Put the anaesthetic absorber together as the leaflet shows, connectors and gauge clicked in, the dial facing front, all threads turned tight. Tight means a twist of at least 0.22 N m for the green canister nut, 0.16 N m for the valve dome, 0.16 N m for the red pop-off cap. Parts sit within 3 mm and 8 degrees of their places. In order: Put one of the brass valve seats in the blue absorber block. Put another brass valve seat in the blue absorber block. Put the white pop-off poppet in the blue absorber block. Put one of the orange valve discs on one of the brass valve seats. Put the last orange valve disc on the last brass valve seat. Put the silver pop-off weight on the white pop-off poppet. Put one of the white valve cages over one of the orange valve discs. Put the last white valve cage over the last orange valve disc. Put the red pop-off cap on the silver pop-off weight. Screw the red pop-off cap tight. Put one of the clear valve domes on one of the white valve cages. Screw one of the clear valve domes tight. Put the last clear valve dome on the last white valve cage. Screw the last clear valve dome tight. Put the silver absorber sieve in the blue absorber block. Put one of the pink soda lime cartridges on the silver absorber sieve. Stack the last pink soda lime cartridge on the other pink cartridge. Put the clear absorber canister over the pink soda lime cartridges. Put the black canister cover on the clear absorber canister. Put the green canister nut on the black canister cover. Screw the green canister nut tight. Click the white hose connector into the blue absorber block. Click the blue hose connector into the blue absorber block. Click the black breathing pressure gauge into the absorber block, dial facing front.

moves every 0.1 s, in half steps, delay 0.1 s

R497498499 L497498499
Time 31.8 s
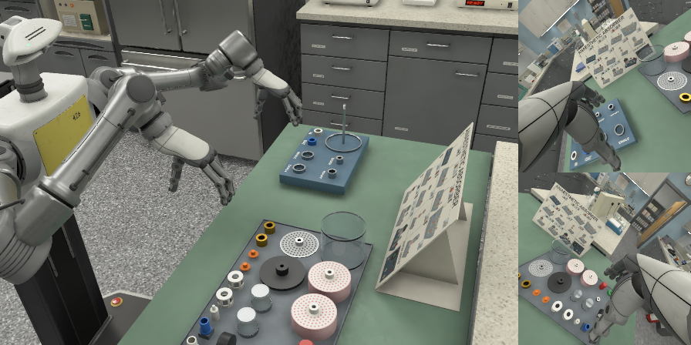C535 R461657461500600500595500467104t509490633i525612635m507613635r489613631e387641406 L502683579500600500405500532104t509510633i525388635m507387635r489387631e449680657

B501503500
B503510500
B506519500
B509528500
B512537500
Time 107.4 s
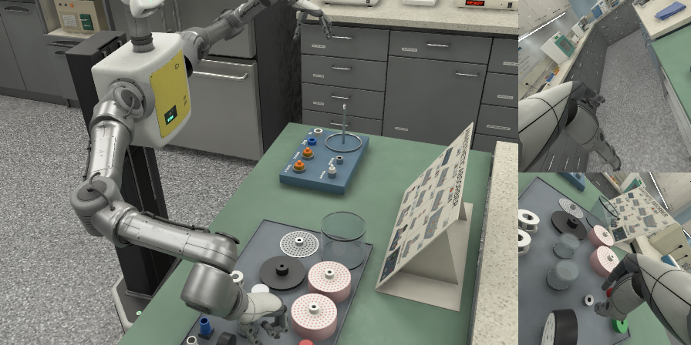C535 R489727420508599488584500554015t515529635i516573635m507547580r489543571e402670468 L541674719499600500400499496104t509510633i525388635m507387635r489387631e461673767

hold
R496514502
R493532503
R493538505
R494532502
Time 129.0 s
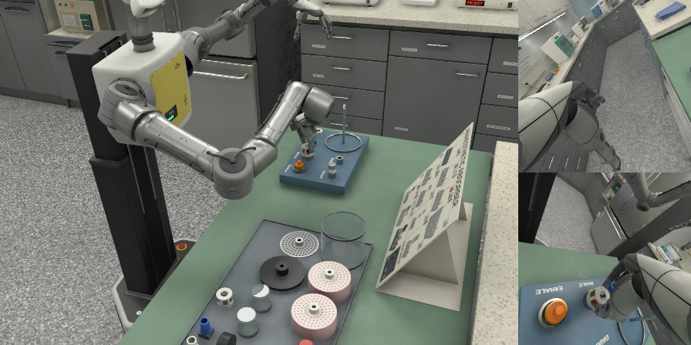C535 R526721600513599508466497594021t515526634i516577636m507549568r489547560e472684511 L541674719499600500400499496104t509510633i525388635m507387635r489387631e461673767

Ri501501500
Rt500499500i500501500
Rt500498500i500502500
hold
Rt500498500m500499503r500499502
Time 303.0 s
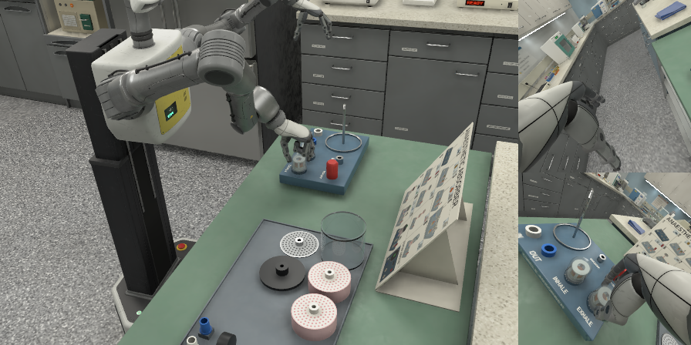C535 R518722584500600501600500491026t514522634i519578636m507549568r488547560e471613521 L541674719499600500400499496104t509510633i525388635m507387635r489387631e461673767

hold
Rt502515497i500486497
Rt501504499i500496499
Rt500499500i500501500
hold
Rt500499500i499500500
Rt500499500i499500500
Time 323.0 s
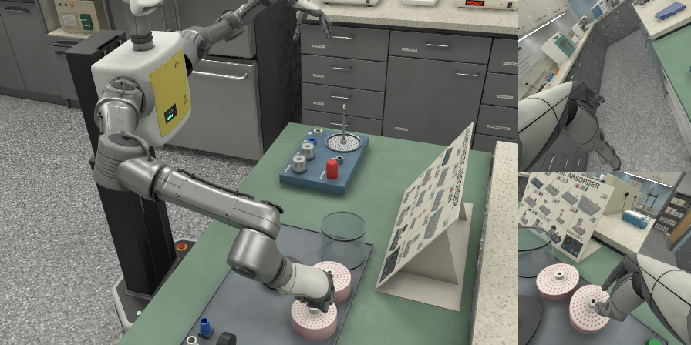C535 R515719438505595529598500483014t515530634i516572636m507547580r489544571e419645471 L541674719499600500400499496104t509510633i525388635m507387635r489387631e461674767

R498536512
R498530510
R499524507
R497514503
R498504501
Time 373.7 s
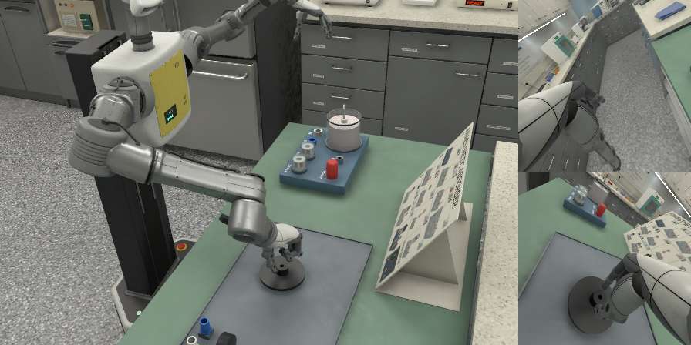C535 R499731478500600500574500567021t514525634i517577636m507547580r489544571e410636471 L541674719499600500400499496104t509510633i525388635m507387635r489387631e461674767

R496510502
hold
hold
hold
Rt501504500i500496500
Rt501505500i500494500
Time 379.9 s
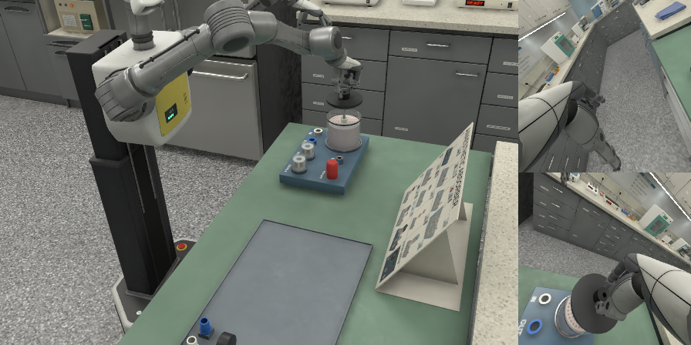C535 R558685618499600500575500567013t515531634i517571635m507548568r489547560e475603548 L541674719499600500400499496104t509510633i525388635m507387635r489387631e461674767

R498504496t500517495
R497508499t500517495
R497508499t500517495
R497508499t500517495
R497508497t500517495
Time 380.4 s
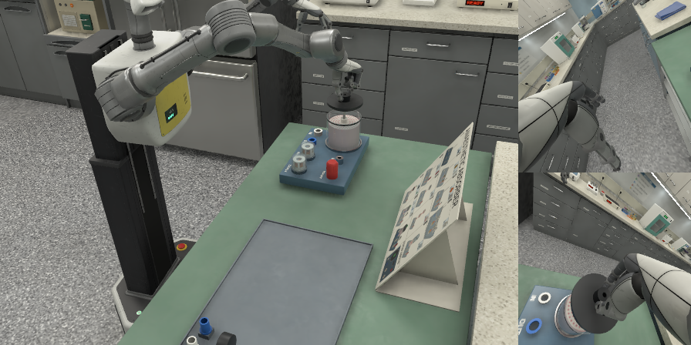C535 R558688618499600500575500567013t515531634i517571635m507548568r489547560e476604549 L541674719499600500400499496104t509510633i525388635m507387635r489387631e461674767

R495508498t500517495
R495508498t500517495
R497508499t500517495
R497508499t500517495
R497508499t500517495
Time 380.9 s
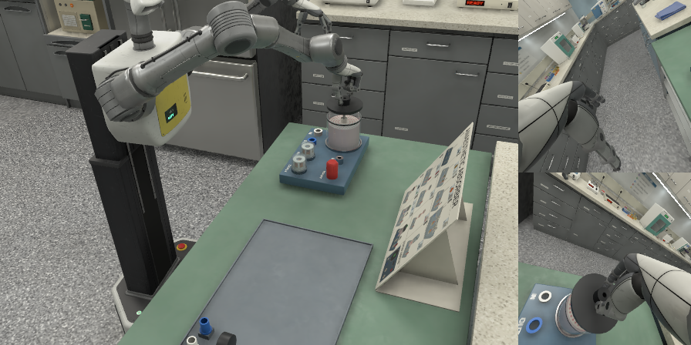C535 R558691618499600500575500567013t515531634i517571635m507548568r489547560e477605549 L541674719499600500400499496104t509510633i525388635m507387635r489387631e461674767

R496508500t500517495
R496508500t500517495
R497508497t500517495
R497510497t500517495
R496510500t500517495
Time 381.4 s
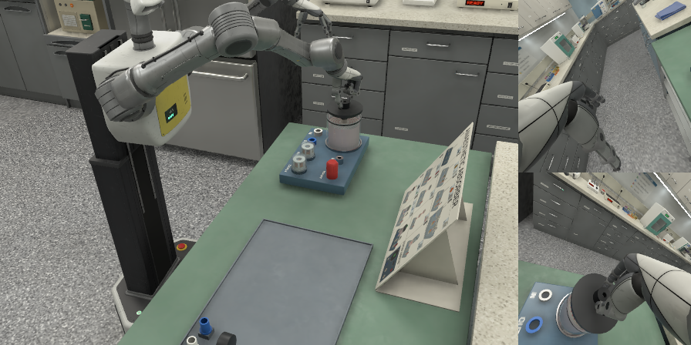C535 R558694618499600500575500567013t515531634i517571635m507548568r489547560e478606550 L541674719499600500400499496104t509510633i525388635m507387635r489387631e461674767

R496508500t500517495
R497506499t500517495
R497508497t500517495
R497508497t500517495
R496508500t500517495
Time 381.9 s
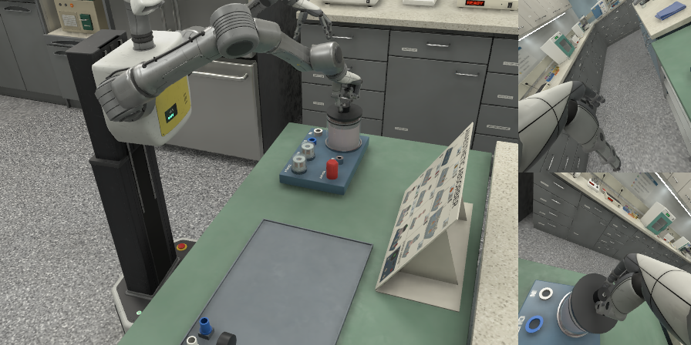C535 R558697618499600500575500567013t515531634i517571635m507548568r489547560e478607551 L541674719499600500400499496104t509510633i525388635m507387635r489387631e461674767

R496508500t500517495e503504512
R497508499t500517495
R497508499t500517495
Rt500517495
Rt500517495
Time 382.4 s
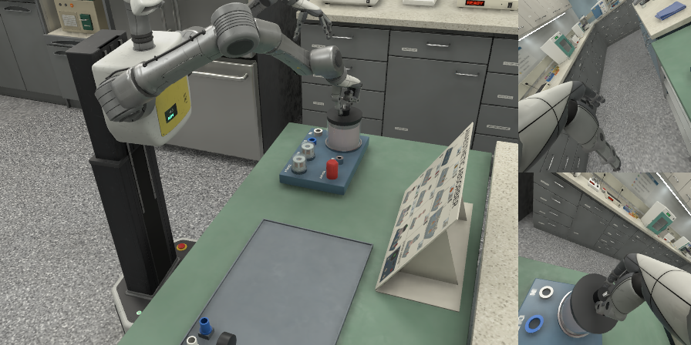C535 R558700618499600500575500567013t515531634i517571635m507548568r489547560e479607552 L541674719499600500400499496104t509510633i525388635m507387635r489387631e461674767

Rt500517495
Rt499517495
Rt500513496i502487496
R495500498500498500500t500504499i501496499
Rt500499500i500501500
hold
R497500499t500499500
Rt500499500i500501500
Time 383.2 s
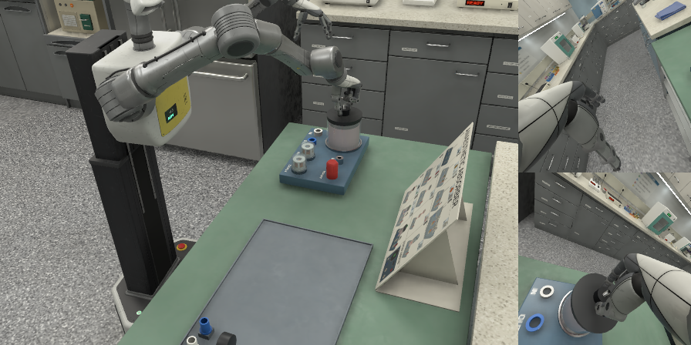C535 R558700618499600500574501567016t515529634i517573636m507548568r489547560e479608552 L541674719499600500400499496104t509510633i525388635m507387635r489387631e461674767

Rt499497500i500502500
Rt499493500i500507500m500499504r500499503
R496494500502502499500t499492500i500510500m500498507r500497506
R496478500i499510500m500498508r500497507
R498460494t500498500i500503500m500500507r500498507
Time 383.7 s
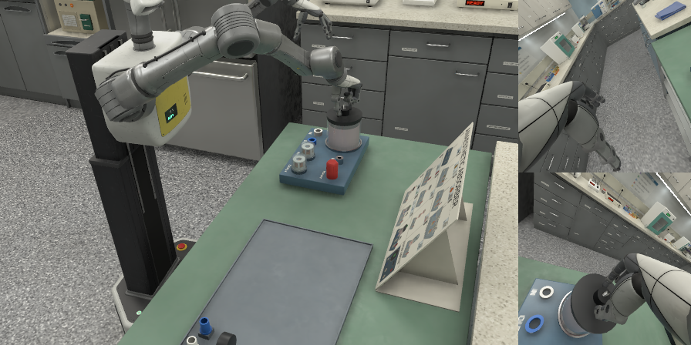C535 R558698618500600501575500567027t514521634i517582636m507546574r489544566e478607552 L541674719499600500400499496104t509510633i525388635m507387635r489387631e461674767

R502446473i500499500m500501505r500499505
R507442445499502498500i500497500
R513462409500510500500m500500502r500500502e485498444
R518484384500518500500e482500442
R521496371500522500500e482504442
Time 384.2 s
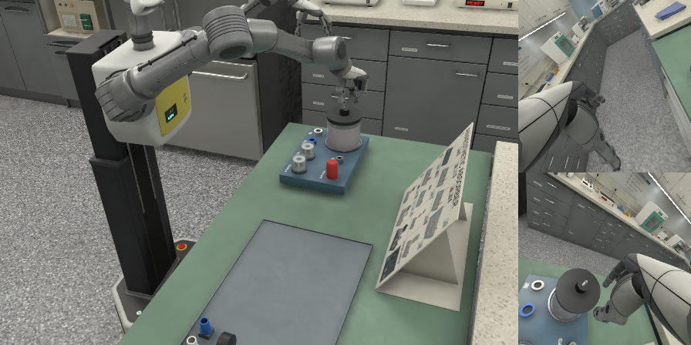C535 R561688600500600501579499561027t514521634i516581636m507547580r489543571e473605537 L541674719499600500400499496104t509510633i525388635m507387635r489387631e461674767

R520498370500524500500e484506446
R520500368498524501500e482508449
R516500369498524501500e482508453
R513498368500526500500
R508496366499526498500
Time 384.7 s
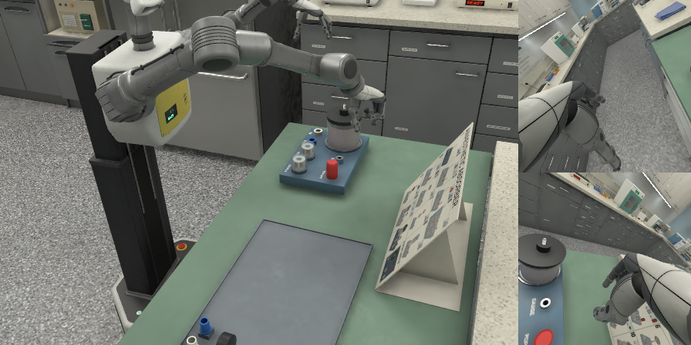C535 R567688564500600501591500541027t514521634i516581636m507547580r489543571e467606522 L541674719499600499400499496104t509510633i525388635m507387635r489387631e461674767

R504498366497526499500e479510457
R500498367498526501500e479510461
R496498369500524500500e479512461
R492498369500524500500
R486498367497526499500
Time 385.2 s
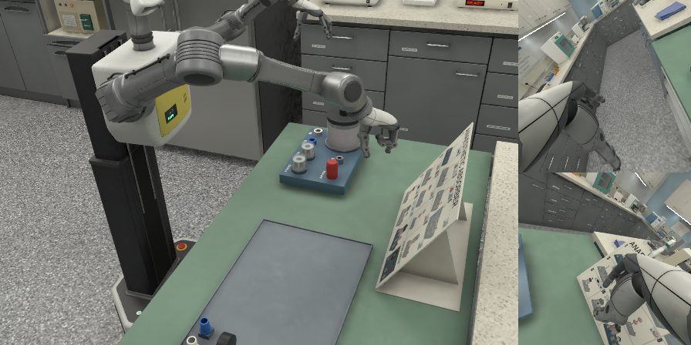C535 R567688527500600501598500518027t514521634i516581636m507547580r489543571e459608509 L541674719499600499400499496104t509510633i525388635m507387635r489387631e461674767

R484498376497524499500e480512467
R487498425498514501500e490510482
R493498475e501506497
R498498501
hold
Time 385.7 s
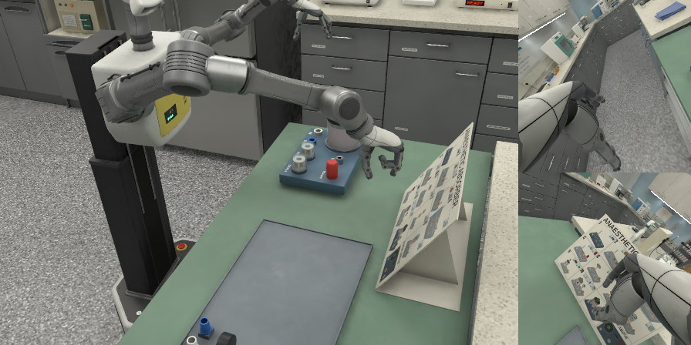C535 R565688510500600500600500507027t514521634i516581636m507547580r489543571e455609504 L541674719499600500400499496104t509510633i525388635m507387635r489387631e461674767

hold
hold
hold
R496498502
hold
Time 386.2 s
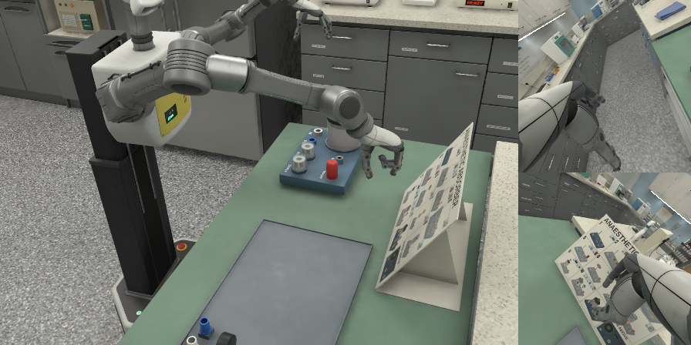C535 R565688510500600500600500507027t514521634i516581636m507547580r489543571e455609505 L541674719499600500400499496104t509510633i525388635m507387635r489387631e461674767

hold
hold
hold
R485498444502510499500
R472498388502522499500e475514467
R462500364500526500500e470512465
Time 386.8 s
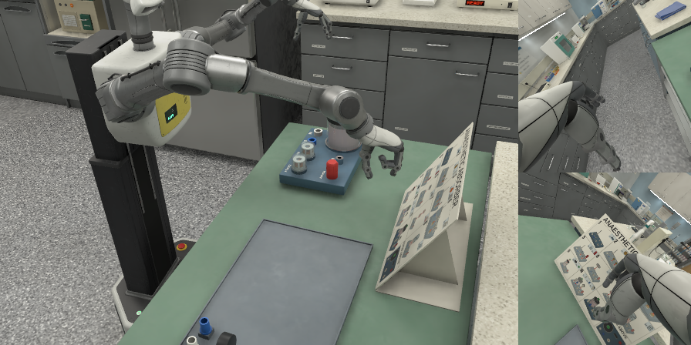C535 R563688502500600500600500501027t514521634i516581636m507547580r489543571e452610501 L541674719499600499400499496104t509510633i525388635m507387635r489387631e461674767

R459498368499526498500
R454498376499524498500e464524457
R450498378498524501500
R446498378498526501500
R442498379500526500500e463526464
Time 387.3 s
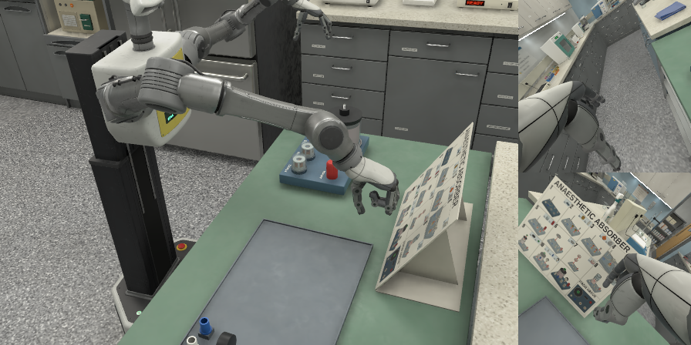C535 R551688467500600500597500478027t514521634i516581636m507547580r489543571e441615490 L541674719499600500400499496104t509510633i525388635m507387635r489387631e461674767

R436500381500524500500
R431500384498526501500
R426498388498526501500
R423498391500524500500e466512482
R420498395499524498500e465514480
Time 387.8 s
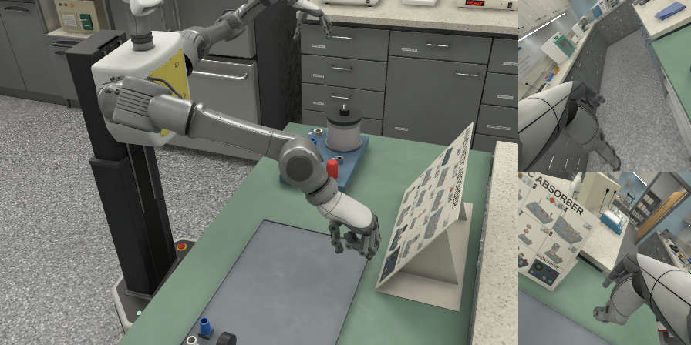C535 R532688435500600500589500455027t514521634i516581636m507547580r489543571e429620482 L541674719499600500400499496104t509510633i525388635m507387635r489387631e461674767

R417498398497526499500e463524474
R413498398498526501500e466526477
R412500401498524501500e474518485
R412510405498522501500e481520486
R417526414500520500500e490528487
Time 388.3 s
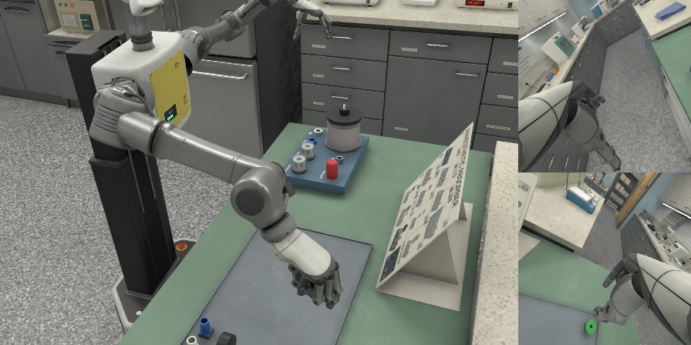C535 R509688407501600500576499435027t514521634i516581636m507547580r489543571e419625476 L541674719500600500400500496104t509510633i525388635m507387635r489387631e461674767

R448564444
R476598475498504501500
R493606494
R499596503
R500578504e525536498
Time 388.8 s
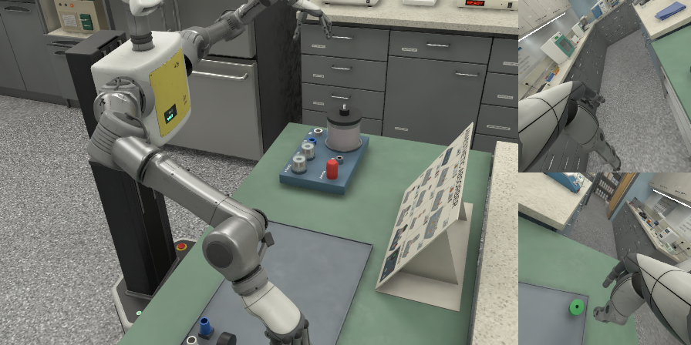C535 R499710396500600500571500430027t514521634i516581636m507547580r489543571e420636473 L541674718499600500400499496104t509510633i525388635m507387635r489387631e461674767

R497564503e522530501
R497550503e517528499
R496536502e513524499
R498518501
hold
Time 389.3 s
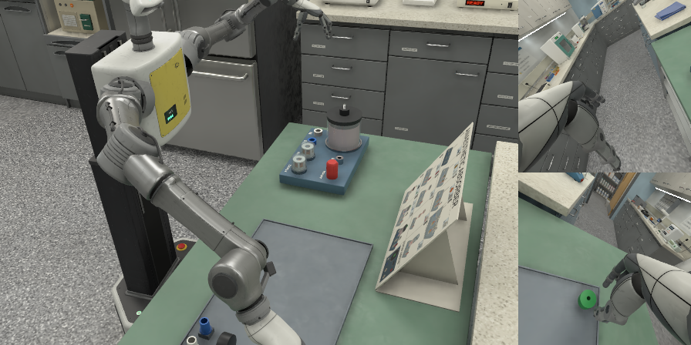C535 R499725397500600500571500430027t514521634i516581636m507547580r489543571e424642473 L541674718499600500400499496104t509510633i525388635m507387635r489387631e461674767

hold
hold
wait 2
R500498504
hold
R499496503
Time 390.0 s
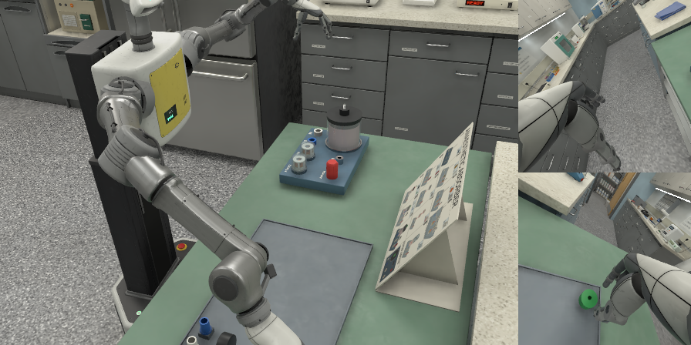C535 R500725397500600500571500430027t514521634i516581636m507547580r489543571e424642473 L541674719499600500400499496104t509510633i525388635m507387635r489387631e461674767

hold
hold
R503516507
R508532514
R507538512
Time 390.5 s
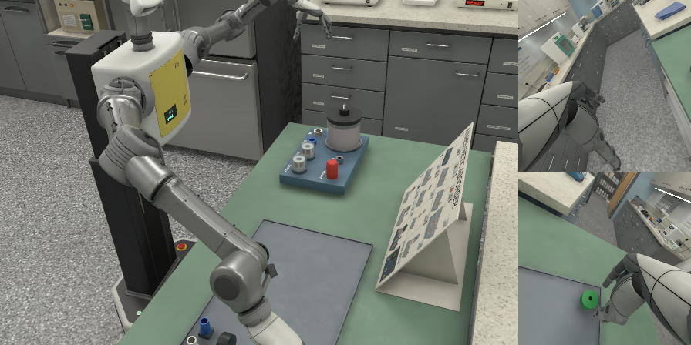C535 R501728398500600500571500430027t514521634i516581636m507547580r489543571e425644473 L541674719500600500400500496104t509510633i525388635m507387635r489387631e461674767

R503534507500498500500
R501526506
R497520503500500500500
R499510503
hold
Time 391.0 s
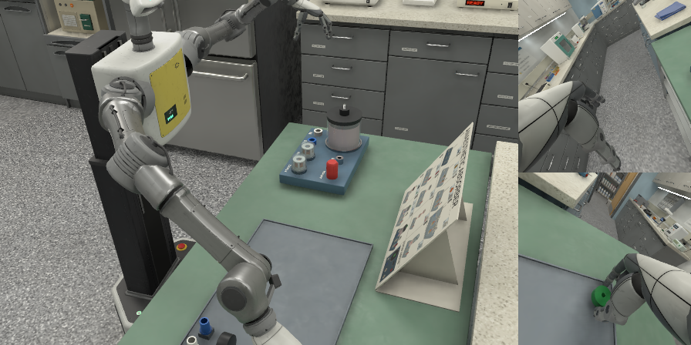C535 R502736399500600500572500430027t514521634i516581636m507547580r489543571e427648474 L541674719500600500400500496104t509510633i525388635m507387635r489387631e461674767

hold
R496498502
Rt500502500i500498500
Rt501505500i500495500
Ri500495500
Rt501504500i500495500
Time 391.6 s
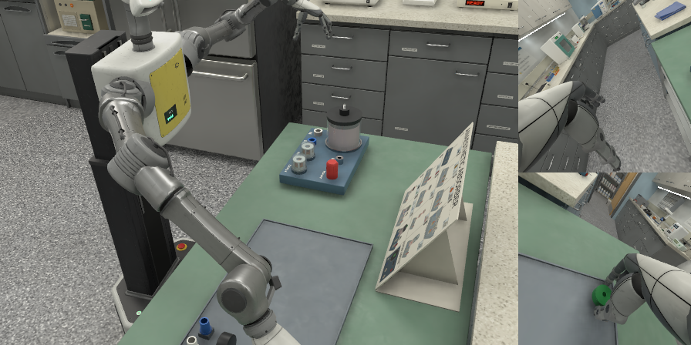C535 R502736399500600500572500430022t514524634i516578636m507547580r489543571e427648473 L541674719499600500400499496104t509510633i525388635m507387635r489387631e461674767

Rt500503499i500496499
Rt500510498i501489498m500500498r500500498
Rt501517496i502483496m500500496r500500497
Rt501519495i502482495r500500497
R499492503t501520495i502481495m500500497r500500497
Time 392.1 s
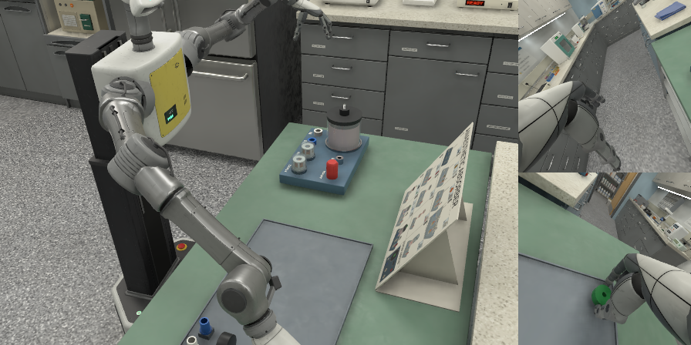C535 R502736399500600500572500430020t514525634i516576635m507547576r489543569e427648473 L541674719499600500400499496104t509510633i525388635m507387635r489387631e461674767

R499466503500496500500t501516496i502484496m500500497r500500497
R499436503500490500500t500510498i501490498m500500497r500500497e484474498
R496406502500482500500t500509498i501491498m500500497r500500497e478464499
R498386505500472500500t500510498m500500497r500501497
R499376513500468500500t500512498i502489498m500500497r500501497
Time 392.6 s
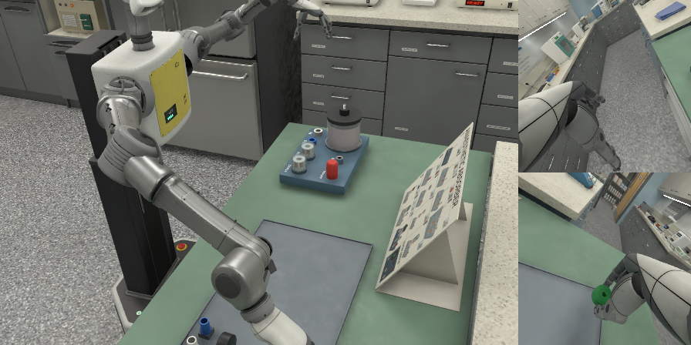C535 R502718399500600499581500441020t514525634i516576635m507547572r489544564e421640473 L541674719500600500400500496104t509510633i525388635m507387635r489387631e461674767

R502372525502466499500t500514497i502487497m500500497r500501497
R508378544502466499500t501516497i503485497m500501497r500501498e480458504
R515388565500466500500t501517496i503483496e479452507
R521408591501466502500t501519495i503481495m500501499r499502499e475458507
R524430607503466501500t501519495m500501499e474468505
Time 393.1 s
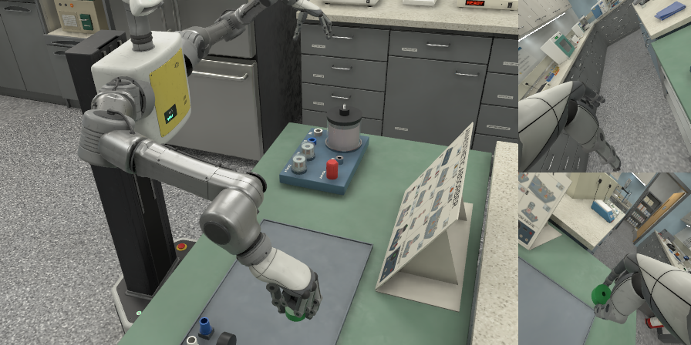C535 R506688414500600499595500469020t515526634i517576635m507548568r489546561e412628473 L541674719499600500400499496104t509510633i525388635m507387635r489387631e461674767

R526456617503466501500t501519496e478474505
R527476625502464499500t501518496e485480504
R529490629502464499500t501518496e491486504
R530496631503466501500t501518495e503490503
R531498628503466501500t501518495e513492505
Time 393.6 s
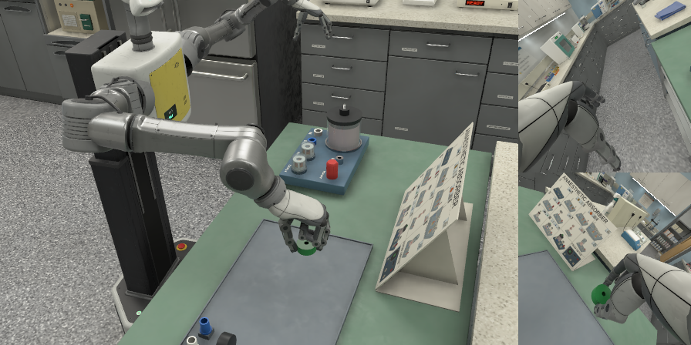C535 R514681447500600499600500501020t515526634i517576635m507549567r488547560e406623474 L541674719499600500400499496104t509510633i525388635m507387635r489387631e461674767

R531498628503466501500t501518495e520494507
R529498629503466501500t501518496e527494506
R530498631502464499500t501518496e534492507
R530500631502464499500t501518496e541492511
R529500629503466501500t501519495e549494514
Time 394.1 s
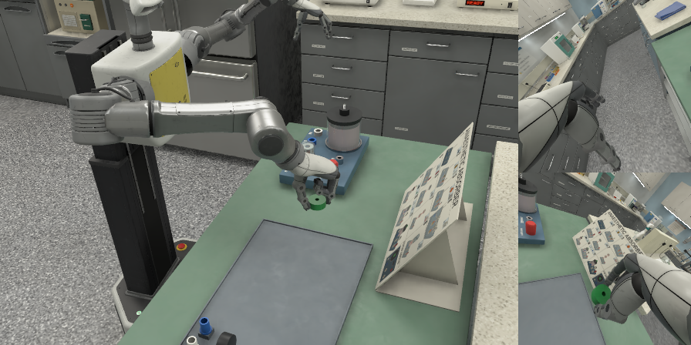C535 R523681482500600499594500533020t514526634i517575635m507549567r488547560e413620476 L541674719499600500400499496104t509510633i525388635m507387635r489387631e461674767

R529500629503466501500t501519495e555496516
R529500629502466499500t501519495e560496518
R529500629502466499500t501518495e566496522
R529498629502466499500t501518495e572500526
R528500627500466500500t501518496e574502531
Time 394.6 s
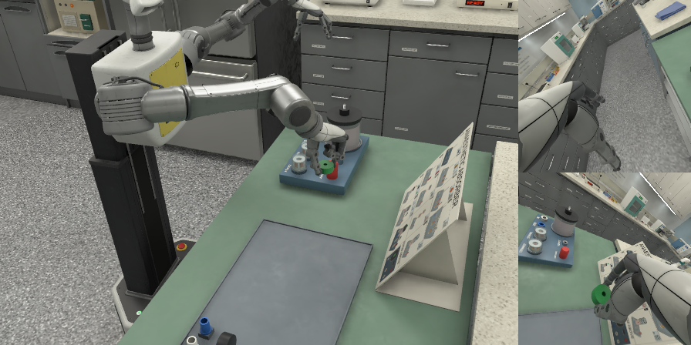C535 R532681517500600499579500562020t515526634i517576635m507549567r488547560e429619482 L541674719499600500400499496104t509510633i525388635m507387635r489387631e461674767

R527500625502466499500t501518496e578502536
R527498625502466499500t501518496e581504542
R529498625502466499500t501519495e583508547
R529498625502466499500t501517496i501483496e586514554
R527498625502466499500t501519495i502481495e585514562
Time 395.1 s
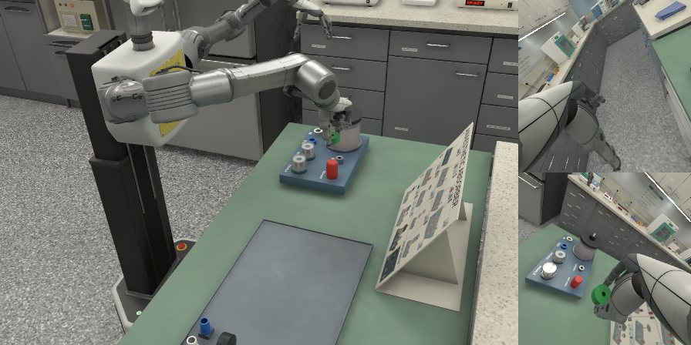C535 R541681552500600499554501584020t515526634i517575635m507549567r488547560e450619494 L541674719499600500400499496104t509510633i525388635m507387635r489387631e461674767

R527498623502466499500t501519495e584516569
R527498623502468499500t501519495
R527498623502468499500t501518495
R528500623501466497500t501518496e579528594
R529500618501468497500t501518496e571526600
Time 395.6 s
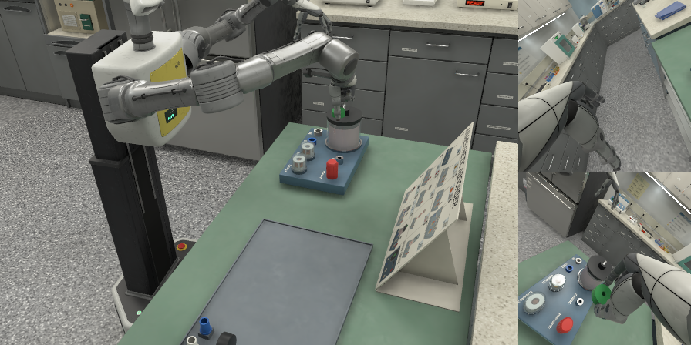C535 R550682586500600500525500597020t515526634i517575635m507549567r488547560e473625515 L541674719499600500400499496104t509510633i525388635m507387635r489387631e461674767

R525500613500470500500t501518496e563528606
R520504598500474500500t501519495e555530603
R517508586501476497500t501519495e543530595
R513510571501480497500t501519495e534530585
R511512556501484497500t501519495e526526576
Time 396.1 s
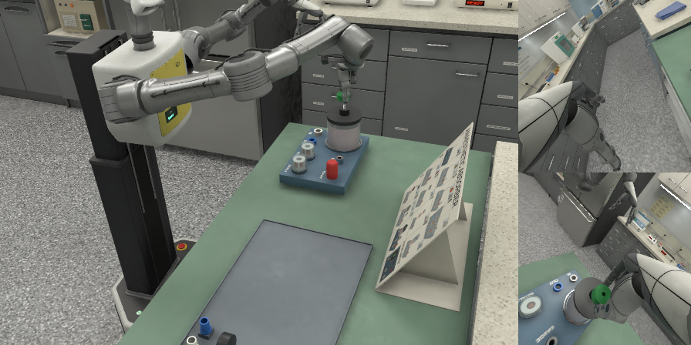C535 R556684613500600500500500600020t515526634i517575635m507549567r488547560e486632541 L541674719499600500400499496104t509510633i525388635m507387635r489387631e461674767

R507520536501490497500t501519495
R502522519500494500500t501519495
R498514505t501516496i502484496
Rt500510498i500490498
R495498498501500497500t500508498i500492498
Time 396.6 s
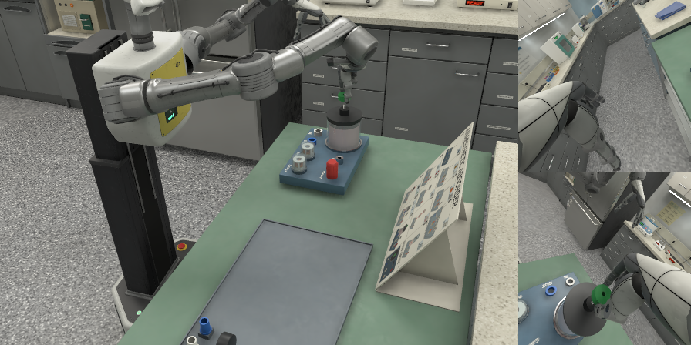C535 R558688619500600500494500600021t514526634i517576635m507549567r488547560e488636548 L541674719499600500400499496104t509510633i525388635m507387635r489387631e461674767

Rt500508498
Rt500509498
Rt500509499
Rt500509499
R496498495t500509499
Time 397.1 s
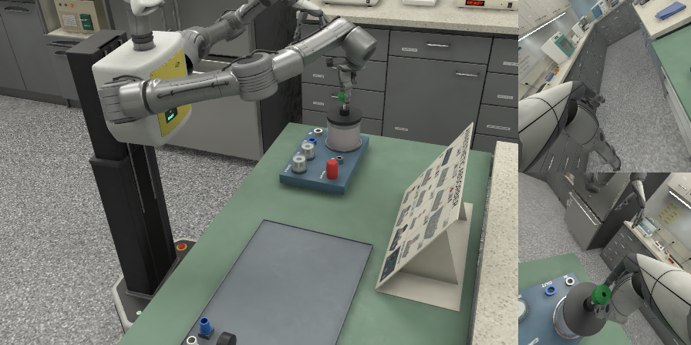C535 R558688619500600500494500600021t514525634i516576635m507549567r488547560e488636548 L541674719499600500400499496104t509510633i525388635m507387635r489387631e461674767

Rt500509498
Rt500509498
Rt500509498
Rt500509498
Rt500509498
R495498498t500509498
R497502497t500509499
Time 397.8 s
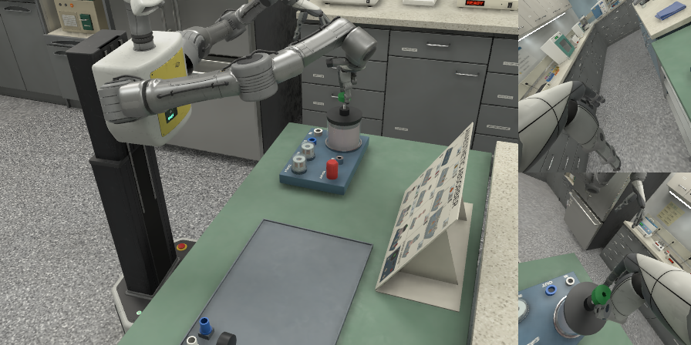C535 R558688618500600500494500600021t514525634i516576635m507549567r488547560e488636547 L541674719499600500400499496104t509510633i525388635m507387635r489387631e461674767

R497506497t500509499
R497508497t500509499
R497508497t500509498
R496508500t499509498
R496506500t499509498
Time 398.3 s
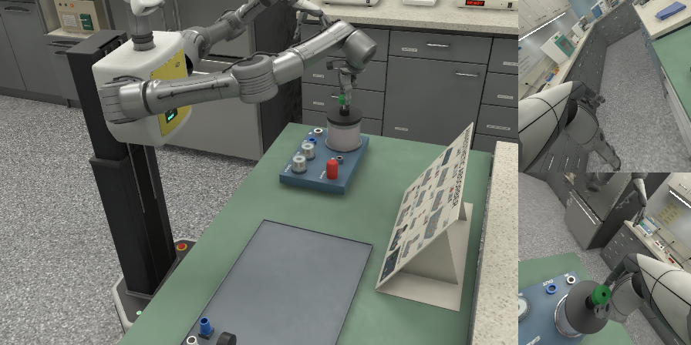C535 R558690618500600500494500600021t514525634i516576635m507549567r488547560e488637547 L541674719499600500400499496104t509510633i525388635m507387635r489387631e461674767

R496506500t499509498
R495508498t499509498i502491499
R497508497t499509498
R497504497t499509498
Rt499508498
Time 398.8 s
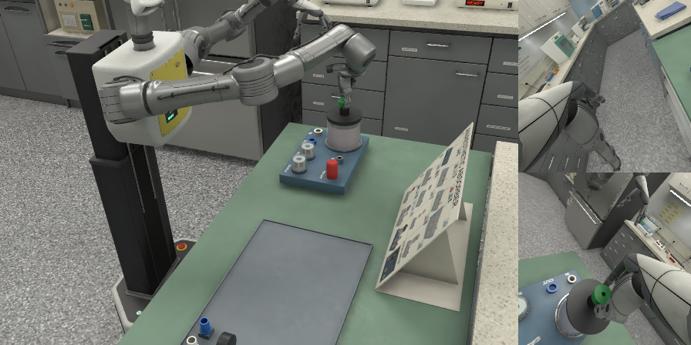C535 R558693618500600500494500600021t514525634i516576636m507549567r488547560e489639546 L541674719499600500400499496104t509510633i525388635m507387635r489387631e461674767

R495498498t499510498i502488497
Rt499512498i502486497
Rt499514497i502485496
Rt500517496i502482495
Rt500519495i502481495e507522506
Rt500519495e507540501
Rt500519495e508540503
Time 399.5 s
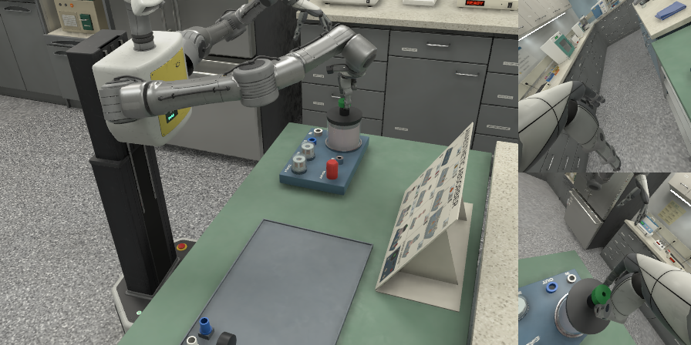C535 R558693618501600500494500600021t514526634i516576635m507549567r488547560e489643546 L541674719499600500400499496104t509510633i525388635m507387635r489387631e461674767

Rt500518495
Rt500518496
Rt499518496
Rt499518496i503481495
Rt499518495
R495498498500508500500t499518495
